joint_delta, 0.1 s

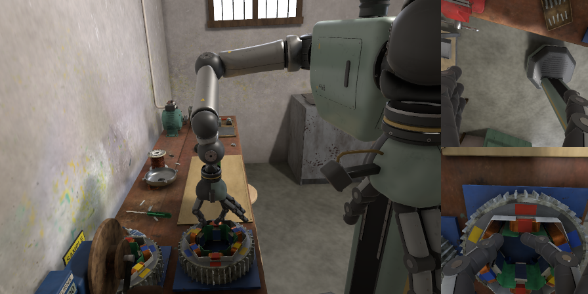R joints 86 17 -114 100 -66 -11 -5, 461 -58 101, 5 -1 -100, -100 6 -5, 22, tips 0 -24 147, 23 102 129, 0 16 146, -23 102 129. L joints 18 137 -21 135 -58 32 -141, 303 451 399, 0 0 -100, 0 -100 0, 126, tips 0 76 145, 23 -74 147, 0 -74 147, -23 -74 147. Torso joints 813. Base. Camera 530 684 649, -13 -92 -38, -99 16 -4

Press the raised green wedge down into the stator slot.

R513507508516488510507502t500501499i500500500m500500500r500500500 L503501498502500500500500 B500500500
